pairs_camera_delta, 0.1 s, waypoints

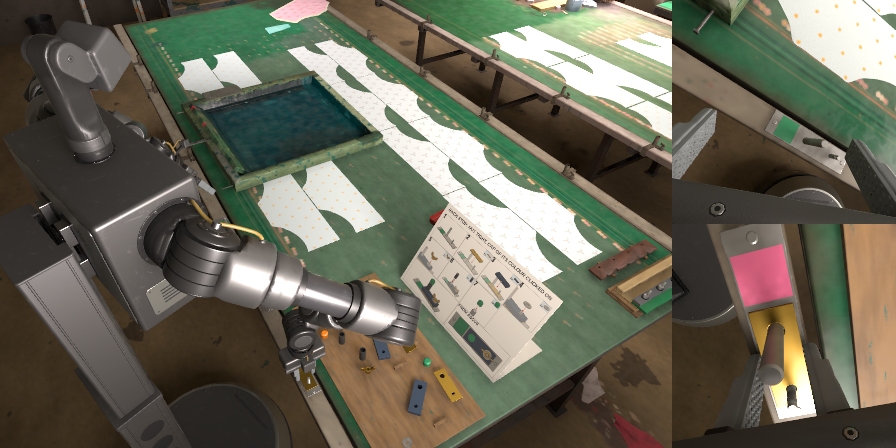R -86 398 1261, 1 71 70, 88 -34 34, 33. L -457 -129 1595, 48 44 76, 71 32 -63, 110. Base. Camera 1960, -1 -71 -70

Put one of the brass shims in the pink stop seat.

R: position x=+0 y=+0 z=+0 rotation rx=-0.2 ry=-0.4 rz=+0.3 grip=+12 | L: position x=+1 y=+0 z=+0 | base forward=-1 left=+0 turn_left=+0.0
